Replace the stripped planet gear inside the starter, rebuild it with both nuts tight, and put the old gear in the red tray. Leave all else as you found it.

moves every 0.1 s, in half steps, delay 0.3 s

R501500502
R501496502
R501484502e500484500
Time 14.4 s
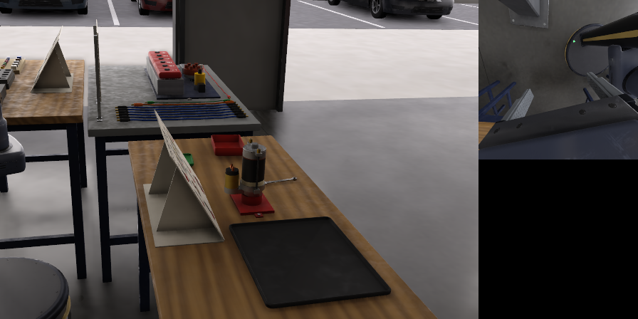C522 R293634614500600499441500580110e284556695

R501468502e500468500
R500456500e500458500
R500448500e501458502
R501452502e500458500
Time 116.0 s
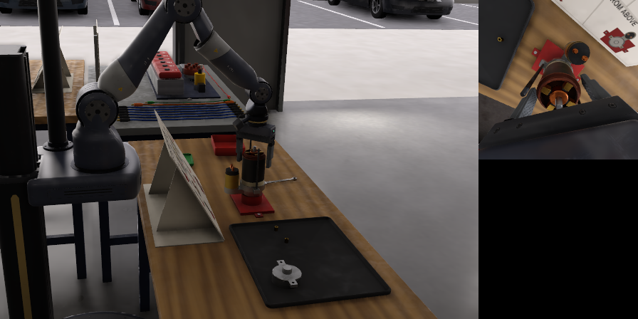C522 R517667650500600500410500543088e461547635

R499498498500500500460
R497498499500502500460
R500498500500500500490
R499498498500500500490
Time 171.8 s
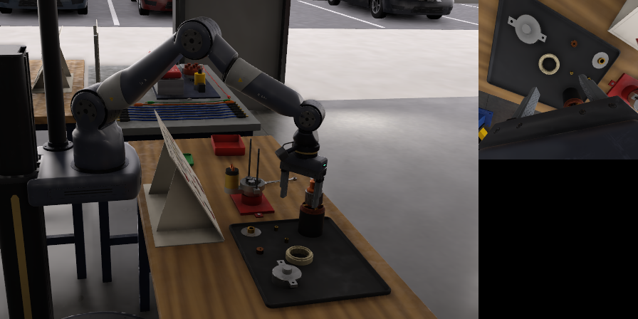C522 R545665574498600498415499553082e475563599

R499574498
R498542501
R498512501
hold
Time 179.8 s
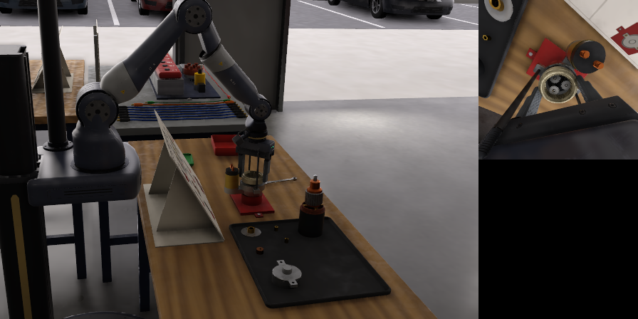C522 R518680650500600500409500542071e468553637

hold
hold
R499500498500500500511
hold
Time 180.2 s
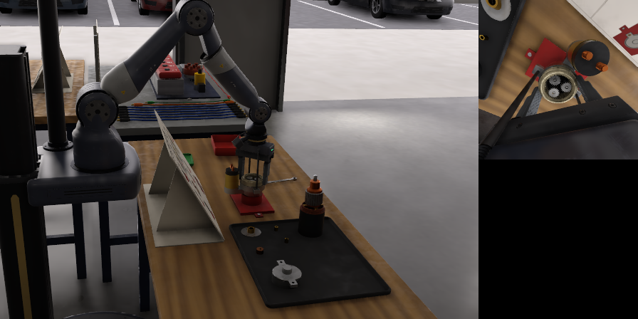C522 R518682650500600500409500542071e469555638

hold
hold
hold
hold
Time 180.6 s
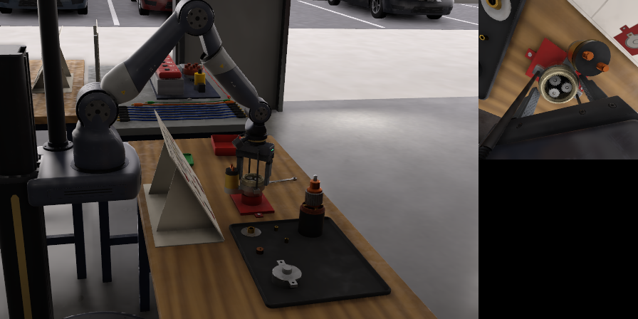C522 R518682650500600500409500542082e470555638

R497470499
R497440499
R498414501
R500404500
R499398498
R498398496
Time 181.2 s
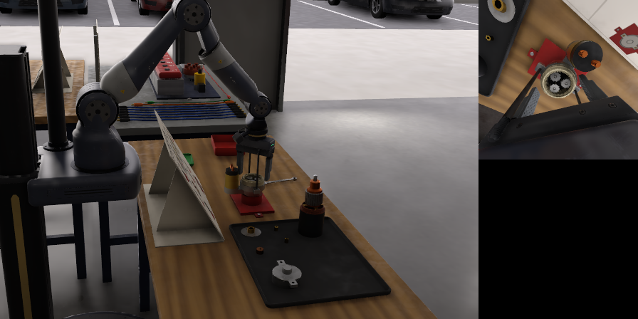C522 R518675650500600500409500543082e466551637

R499398492
R498408481500500500460
R497446449500500500460
R497488416500500500460
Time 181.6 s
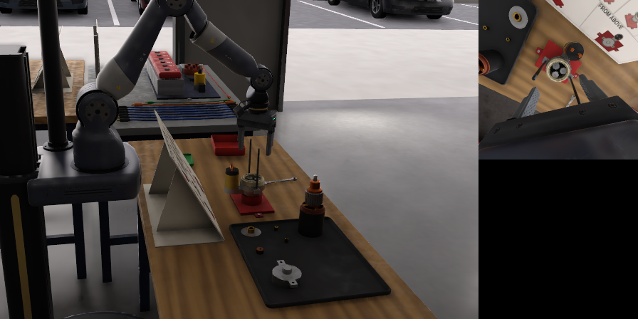C522 R518654650500600500409500543082e454541634

R498514398501500502464
R496522399
R494538408
R495556421
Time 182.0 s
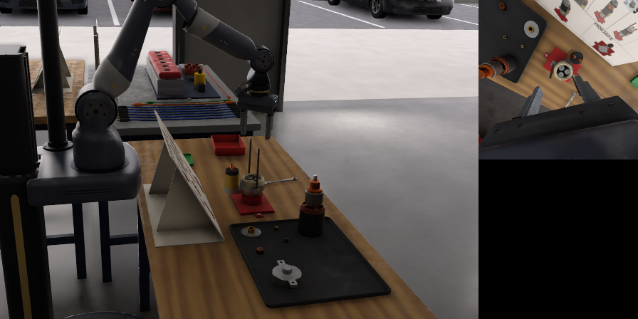C522 R517642639501600500410500543063e448536628

R498574437
R497586449
R497592453
R497592455
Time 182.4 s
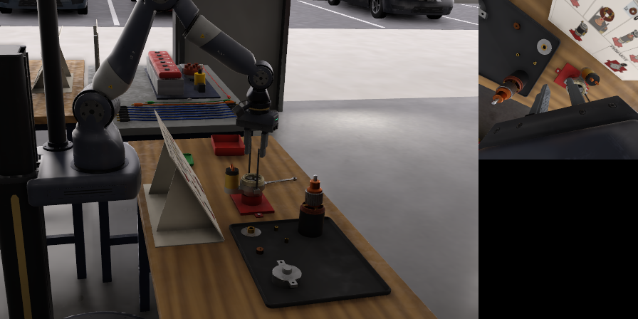C522 R517650619500600501409499542036e451538620

R496592458
R497590460
R498578466
R497562473
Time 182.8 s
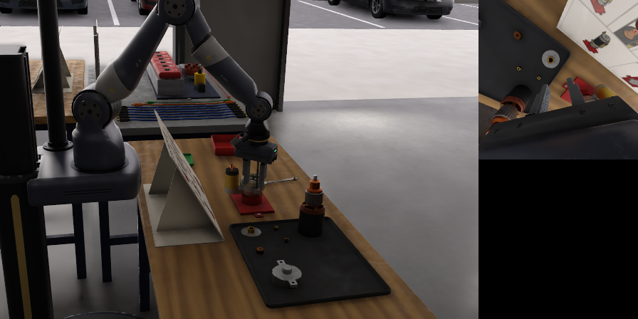C522 R516670609499600501409499542036e463546614

R498534486
hold
hold
R498500501
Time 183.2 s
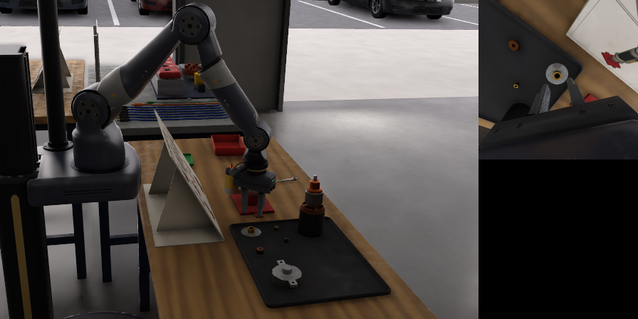C522 R516687601499600501409499542036e473557609

R498504501
R498524501
R498544501
R500546500
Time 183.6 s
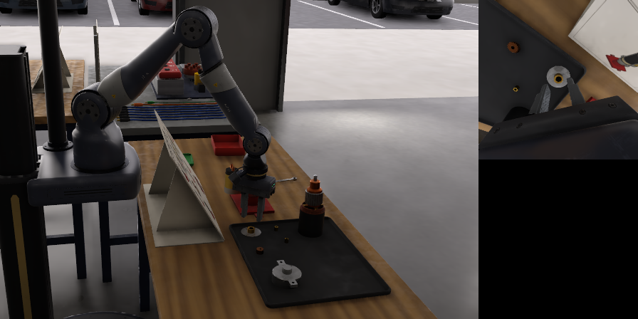C522 R516689601500600500409500542036e473558608

R500534500
R497516499
R497504499499500498500
hold
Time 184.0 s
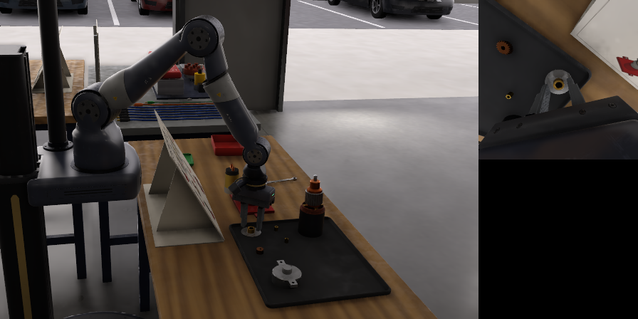C522 R516697601499600500409499542036e477563608

R498498501
hold
R498498501500500500464
hold
hold
